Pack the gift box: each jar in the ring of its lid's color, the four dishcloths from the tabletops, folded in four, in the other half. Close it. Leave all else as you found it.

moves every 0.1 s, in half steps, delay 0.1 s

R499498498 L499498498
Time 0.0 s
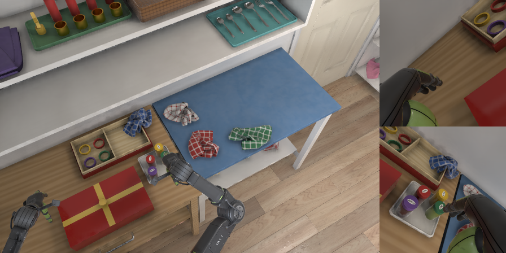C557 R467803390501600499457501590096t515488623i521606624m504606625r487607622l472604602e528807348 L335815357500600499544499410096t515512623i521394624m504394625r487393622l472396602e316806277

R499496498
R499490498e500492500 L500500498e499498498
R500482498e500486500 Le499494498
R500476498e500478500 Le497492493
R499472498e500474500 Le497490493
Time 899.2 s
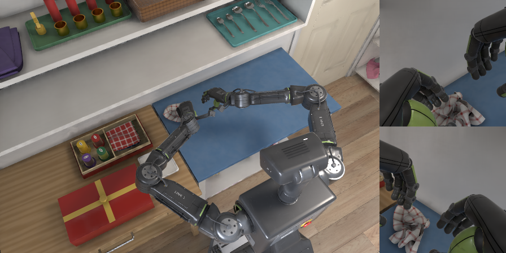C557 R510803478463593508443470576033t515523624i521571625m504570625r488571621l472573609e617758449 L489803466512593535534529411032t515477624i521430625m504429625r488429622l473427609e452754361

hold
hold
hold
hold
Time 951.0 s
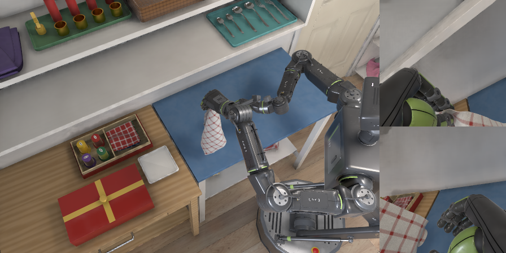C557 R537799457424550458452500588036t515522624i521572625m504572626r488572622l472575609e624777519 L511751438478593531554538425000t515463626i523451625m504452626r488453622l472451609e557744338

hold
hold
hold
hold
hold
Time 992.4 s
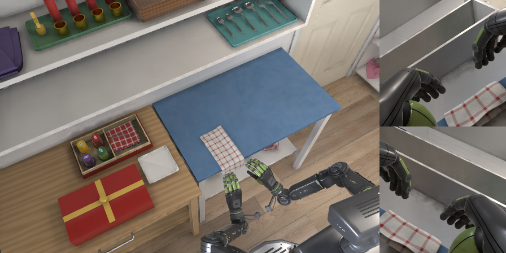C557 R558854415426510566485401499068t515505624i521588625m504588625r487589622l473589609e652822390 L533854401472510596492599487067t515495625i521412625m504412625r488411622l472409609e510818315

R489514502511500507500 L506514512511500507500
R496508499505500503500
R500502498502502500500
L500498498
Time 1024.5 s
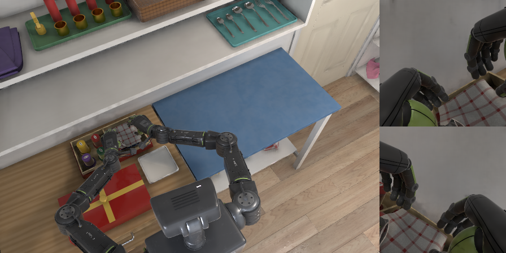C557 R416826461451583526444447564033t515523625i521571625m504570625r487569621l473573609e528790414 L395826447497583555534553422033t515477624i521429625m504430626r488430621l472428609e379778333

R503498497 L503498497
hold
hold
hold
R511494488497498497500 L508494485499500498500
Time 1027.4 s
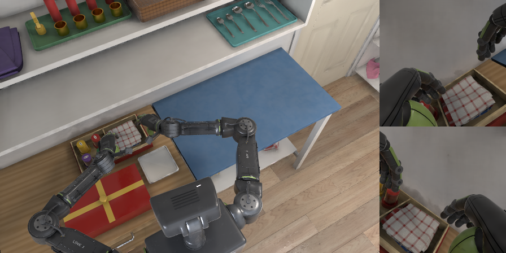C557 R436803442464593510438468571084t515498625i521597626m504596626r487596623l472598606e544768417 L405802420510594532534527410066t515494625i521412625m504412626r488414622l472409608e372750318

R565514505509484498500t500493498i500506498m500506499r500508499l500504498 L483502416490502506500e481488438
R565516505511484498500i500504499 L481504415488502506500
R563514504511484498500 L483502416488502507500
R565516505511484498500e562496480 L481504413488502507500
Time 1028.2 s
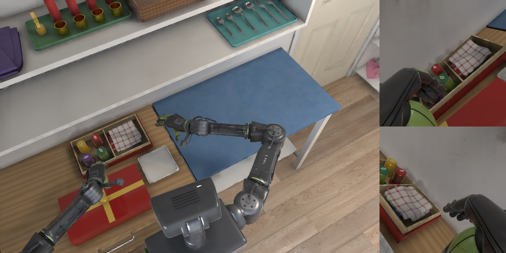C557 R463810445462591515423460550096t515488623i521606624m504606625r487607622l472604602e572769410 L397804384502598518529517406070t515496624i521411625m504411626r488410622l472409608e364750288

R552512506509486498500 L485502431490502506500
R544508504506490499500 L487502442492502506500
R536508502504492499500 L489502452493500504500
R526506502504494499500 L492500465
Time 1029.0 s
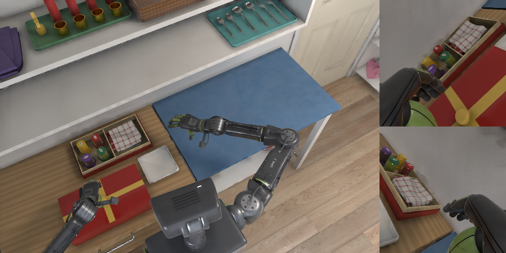C557 R477814447462591518418458538096t515488623i521606624m504606625r487607622l472604602e584768403 L393805365497599511527511404070t515496624i521411625m504411626r488410622l472409608e365757268

hold
L499510504498500500500t500495500i500506500m500505500r500505500l500506501
L498526508496500499500
L497538514494500499500t500495500i500506500m500505500r500505500
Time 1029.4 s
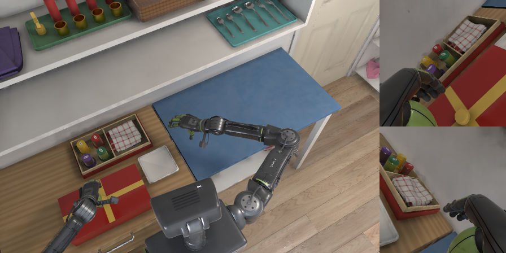C557 R477814447462591518418458538096t515488623i521606624m504606625r487607622l472604602e584768403 L392807366497600509527510404065t515494624i521413625m504413626r488413622l472412609e365757269

L496542516494500499500t500498500i500501500m500501499r500503500l500502500e496494528
L497544514496500499500t500494500i500503500m500502499e498496528
Re500492498 L498544510498500500500t500498500i500502500m500501500
L499542506t500493500i500505500m500503500
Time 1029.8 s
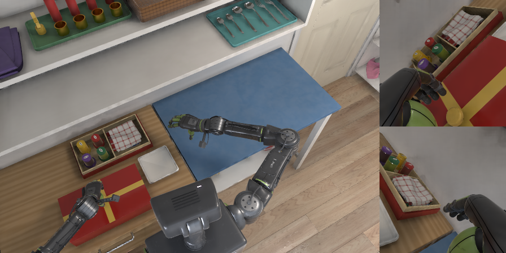C557 R477814447462591518418458538096t515488623i521606624m504606625r487607622l472604602e584768403 L391817369498600505527506404056t515488624i521418625m504416625r488416622l472416609e364756275

L500540500t500501500i500499500m500501500
L500532498500500500500i500499500
L500520498
L500508498
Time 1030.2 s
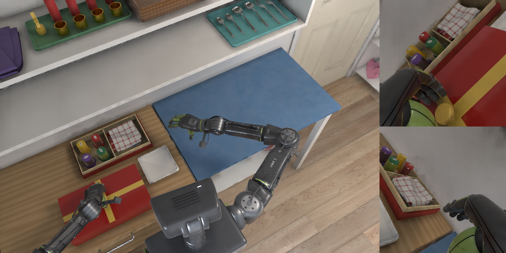C557 R477814447462591518418458538096t515488623i521606624m504606625r487607622l472604602e584767403 L391824370498600505527505404054t515487624i521418625m504418625r488417622l472416609e364758278

hold
hold
Lt500495500i500505500m500505500r500505500l500505500
hold
Li500505500r500505500
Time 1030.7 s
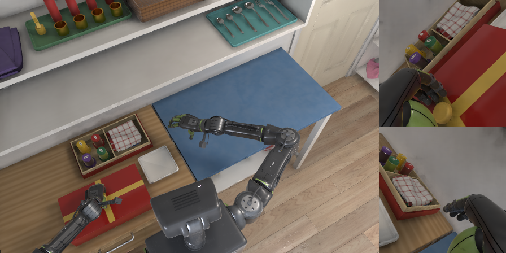C557 R477814447462591518418458538096t515488623i521606624m504606625r487607622l472604602e584767403 L391825370498600505527505404051t515486624i521420625m504420625r488419622l472418609e364759278

Lt500496500i500505500m500505500r500505500l500504500
Lt500496500i500505500r500505500l500505500
Lt500496500i500505500m500504500r500505500
Lt500496500i500505500m500504500r500505500l500505500
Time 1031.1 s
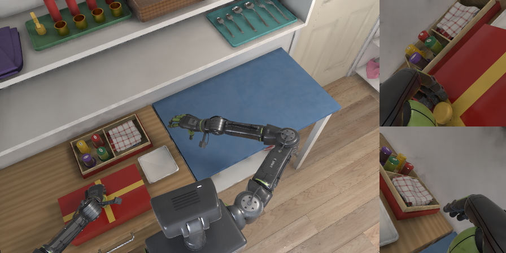C557 R477814447462591518418458538096t515488623i521606624m504606625r487607622l472604602e584767403 L391825370498600505527505404040t515481624i521427625m504426625r488425622l472424609e364759278

Lt500496500i500504500m500504500r500505500l500505500
Lt500496500i500504500m500504500r500505500l500505500
Lt500496500i500504500m500504500r500505500l500505500
Lt500495500i500504500m500504500r500505500l500505500
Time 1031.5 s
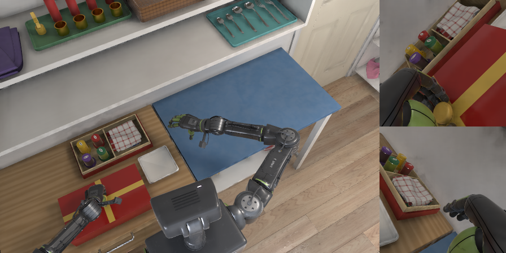C557 R477814447462591518418458538096t515488623i521606624m504606625r487607622l472604602e584767403 L391825370498600505527505404031t515477625i521432625m504430625r488431622l472430609e364759278

Lt499495500i500505500m500504500r500505500l500505500
Lt499495500i500505500m500504500r500505500l500505500
Lt499500500i500499500m500504500r500505500l500506500
Lt500495499i500503499m500501500l500503500
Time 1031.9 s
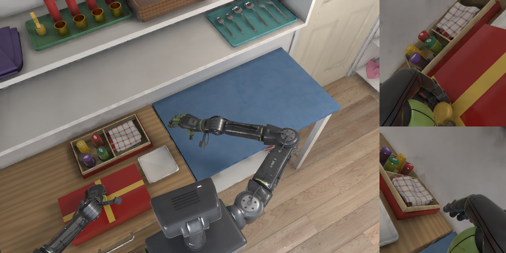C557 R477814447462591518418458538096t515488623i521606624m504606625r487607622l472604602e584767403 L391825370498600505527505404024t515474625i521435626m504434625r488437622l472436609e364759278

Lt502484495i500508497m500503498
Lt503473491i499514496m500505498
Lt503472489i499515495m500507497
Lt503476491i499516495m501508497
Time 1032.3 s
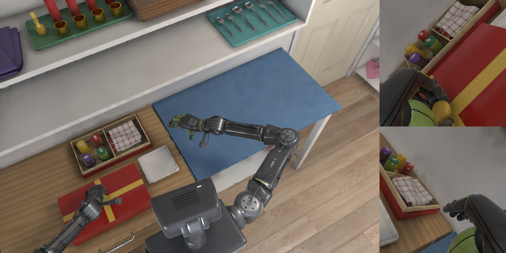C557 R477814447462591518418458538096t515488623i521606624m504606625r487607622l472604602e584767403 L391826370498600505527505404014t516465623i521437625m504436625r488440622l472438609e363759278

Lt501485494i500513495m501510496r500502500l501501500
Lt500487495
Lt499494499i499508498m500508497
Lt499495499
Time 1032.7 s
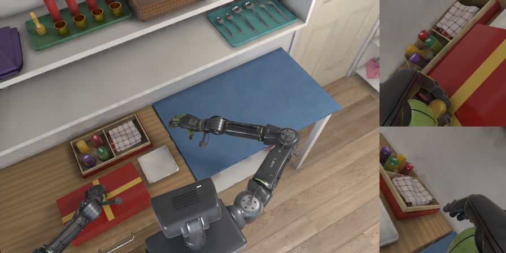C557 R477814447462591518418458538096t515488623i521606624m504606625r487607622l472604602e584767403 L391826370498600505527505404006t517460621i522442624m504436624r488442622l473439609e364759278

hold
hold
hold
hold
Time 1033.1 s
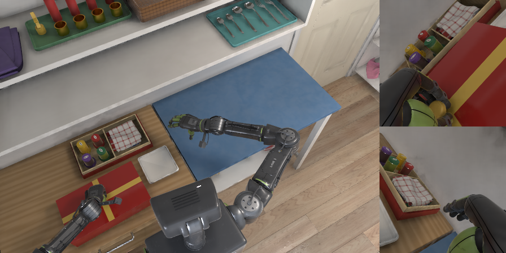C557 R477814447462591518418458538096t515488623i521606624m504606625r487607622l472604602e584767403 L391826370498600505527505404008t516463622i521442624m503437624r488442622l473439609e364759278

hold
hold
L500494500
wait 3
L501480496
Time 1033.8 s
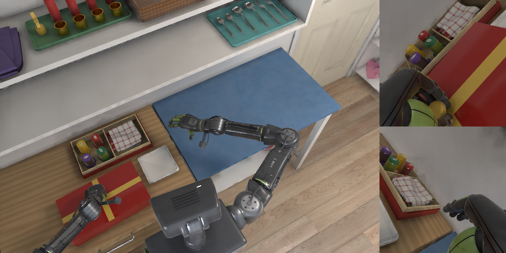C557 R477814447462591518418458538096t515488623i521606624m504606625r487607622l472604602e584767403 L391825370498600505527505404008t516463622i521442624m503437624r488442622l473439609e363759278

L501464496
L500454498t499492498i500505498m501507497
L500450498t499491497i500506498m501508497
L500450498t499488495i500507497m501508496
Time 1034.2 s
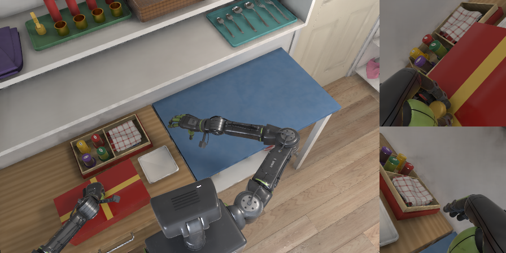C557 R477814447462591518418458538096t515488623i521606624m504606625r487607622l472604602e584767403 L391819370498600505527505404008t516463623i521443624m504437624r488442622l473439609e364757276

R500498498 L500452498t499485494i499509497m501509496
L500460498t500484493i499509496m501510495
L500470498t500483493i499510496m501511495r500501500l500502500e503484497
L500484498t500483494
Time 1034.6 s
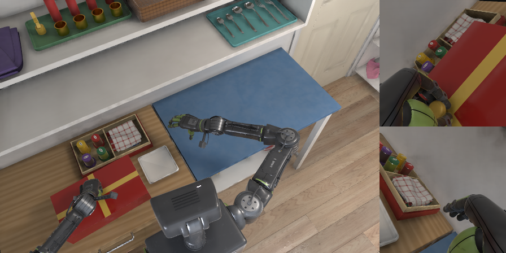C557 R477814447462591518418458538096t515488623i521606624m504606625r487607622l472604602e584767403 L391810370498600505527505404007t516462622i521443624m504437624r488442622l473439609e364755275

hold
hold
hold
hold
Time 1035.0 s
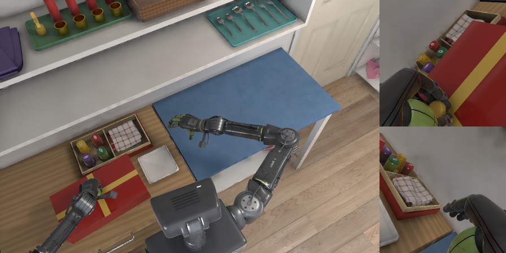C557 R477814447462591518418458538096t515488623i521606624m504606625r487607622l472604602e584767403 L390809370498600505527505404006t516462622i521444623m504437624r488442622l473441609e365754275

hold
Lt499484494i499509497m500512495r500502499
L500498498
hold
L500496498
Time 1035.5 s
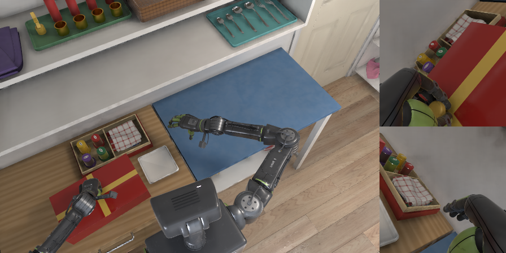C557 R477814447462591518418458538096t515488623i521606624m504606625r487607622l472604602e584767403 L390809369499600505527505404006t516462622i521444624m503437624r488443621l473441609e365754275

hold
L502494500
L506492508
L512492519501502502500t498485494m502513494
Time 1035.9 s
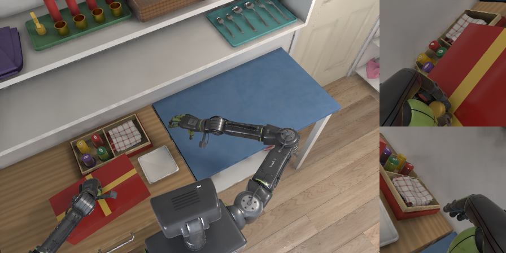C557 R477814447462591518418458538096t515488623i521606624m504606625r487607622l472604602e584767403 L390809370499600505527505404006t516461622i521444624m503437624r488443621l473441609e365754275

L519488533503504505500
L525486543503504505500
L528484548504504507500
L528484549504504507500
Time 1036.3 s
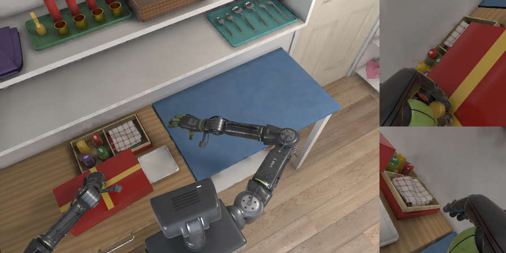C557 R477814447462591518418458538096t515488623i521606624m504606625r487607622l472604602e584767403 L394807378496600507524507403006t515462622i521445624m504437624r488443621l473441609e365750283

L527484551504504507500
L525484551505502505500
L521488552503502505500e515480559
L516490555503502503500e517482557
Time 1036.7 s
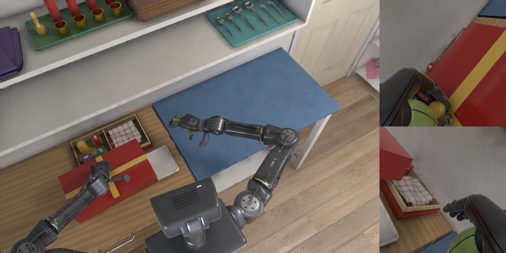C557 R477814447462591518418458538096t515488623i521606624m504606625r487607622l472604602e584767403 L399805390491599509522511403006t515462622i521445624m505437624r488443621l473441609e366746297

L510492556503502503500e516488553
L505494557t499485495r500503499e517492551
L503496556502502500500
L505494559
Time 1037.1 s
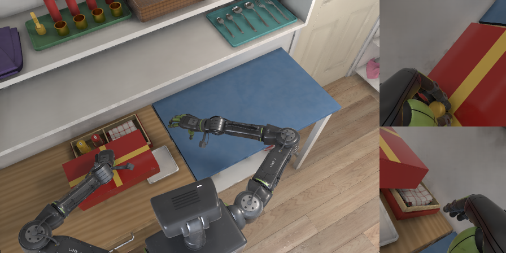C557 R477814447462591518418458538096t515488623i521606624m504606625r487607622l472604602e584767403 L401805402490599510520512403006t515462622i521445624m505437624r487443621l473441609e370743309

L505494559502502500500
L503496558
L499496557502502500500i500507497
L495496556
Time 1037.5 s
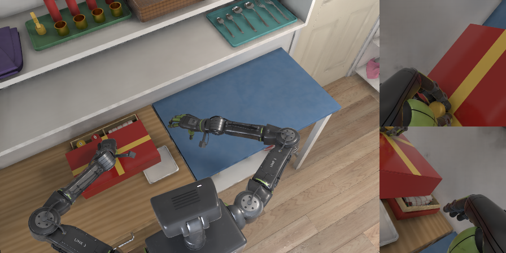C557 R477814447462591518418458538096t515488623i521606624m504606625r487607622l472604602e585767403 L402805416490599511519513403006t515462623i521445623m505437624r487444621l473441609e374744319

L487496555e520506537
L480496553e520506536
L472494551i499505498m500514493e520508536
L470496549e520512536
